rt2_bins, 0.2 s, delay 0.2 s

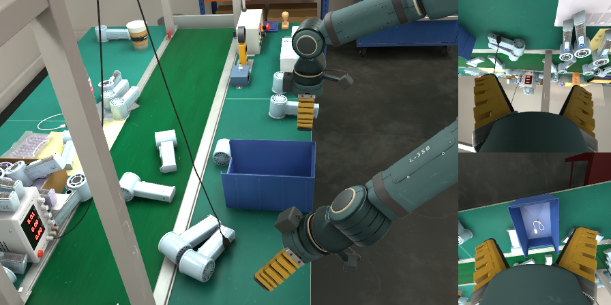R 639 -315 1008, 4 0 -100, 3 100 0, 87. L 691 99 991, 68 -18 -71, 26 97 0, 85. Camera 639 628 1629, 16 -78 -61, -99 -14 -8

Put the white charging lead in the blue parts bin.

1 128 128 128 128 128 128 0 128 128 128 128 128 128 6
